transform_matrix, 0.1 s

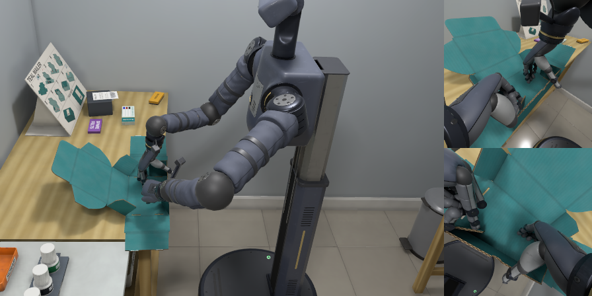R 435 -46 842, -50 -1 -86, 86 3 -50, 95, tips 15 -14 122, 20 96 126, 4 97 125, -13 95 122, -28 96 107. L 425 64 865, -26 -55 -79, -90 44 -1, 0, tips 21 -44 81, 17 -52 126, 6 -43 74, -10 -40 66, -23 -39 60. Base. Camera 396 1326 1880, -11 -83 -54, -99 9 7
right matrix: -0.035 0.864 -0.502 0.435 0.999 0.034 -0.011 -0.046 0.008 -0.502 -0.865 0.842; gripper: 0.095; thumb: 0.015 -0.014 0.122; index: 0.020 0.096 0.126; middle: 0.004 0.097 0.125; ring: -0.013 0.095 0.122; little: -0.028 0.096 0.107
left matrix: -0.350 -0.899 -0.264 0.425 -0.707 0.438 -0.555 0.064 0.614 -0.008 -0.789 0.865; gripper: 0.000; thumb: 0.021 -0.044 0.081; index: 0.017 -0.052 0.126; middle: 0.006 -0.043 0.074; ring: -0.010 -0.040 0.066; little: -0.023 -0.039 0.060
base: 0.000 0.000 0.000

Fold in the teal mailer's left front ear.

right matrix: -0.036 0.857 -0.514 0.433 0.999 0.032 -0.017 -0.047 0.002 -0.515 -0.857 0.834; gripper: 0.081; thumb: 0.015 -0.006 0.125; index: 0.021 0.096 0.126; little: -0.028 0.095 0.107
left matrix: -0.336 -0.901 -0.273 0.435 -0.697 0.433 -0.571 0.071 0.633 -0.001 -0.774 0.883; thumb: 0.021 -0.045 0.081; index: 0.016 -0.052 0.126
